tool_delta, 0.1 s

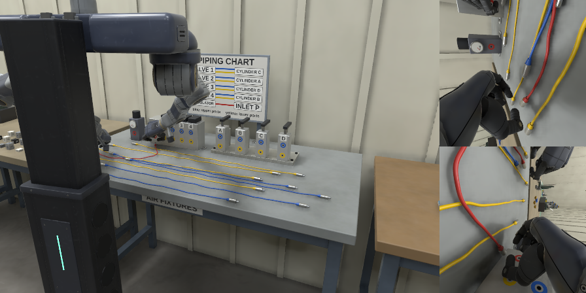R -317 489 1489, -8 72 69, -99 0 -11, 12, tips 18 28 106, 18 66 108, 6 44 74, -10 40 66, -21 39 60. L -559 488 1369, -60 72 36, -52 -1 -85, 12, tips 17 -28 107, 18 -66 108, 7 -44 74, -10 -40 66, -22 -39 60. Base. Camera 1366, 0 33 94, 100 0 0

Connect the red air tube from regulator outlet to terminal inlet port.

R507498515500491499499t500500500m500500500r500500500l500500500 L511502511496491496499t500500500i500500500m500500500r500500499l500500500 B500500500
